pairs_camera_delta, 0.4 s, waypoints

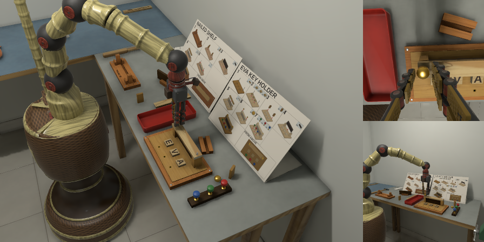R -18 -12 1420, 0 73 68, 42 62 -66, 33. Base. Camera 1073, 0 -74 -68

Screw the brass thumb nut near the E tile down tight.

position x=+0 y=+0 z=-1 rotation rx=+0.1 ry=-40.4 rz=-37.7 | base forward=+0 left=+0 turn_left=+0.0
